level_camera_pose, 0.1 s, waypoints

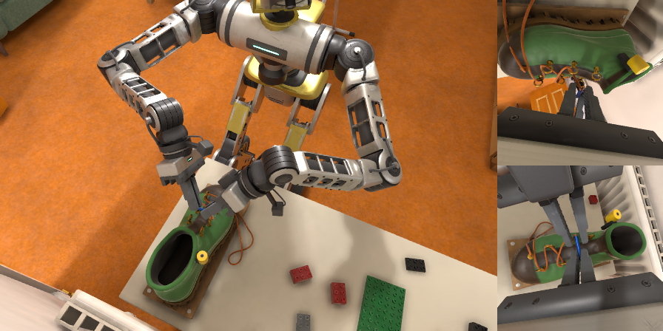R -100 690 318, 26 74 -61, -36 -52 -78, 5. L -67 692 302, -69 71 -15, -36 -51 -78, 16. Base. Camera 862, 3 85 52, 100 -3 0
R475673330526574439464448422005 L483673326431571485464449422016 B500500500

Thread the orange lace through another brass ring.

R475673330525575439464449422000 L483673326431571485464449422000
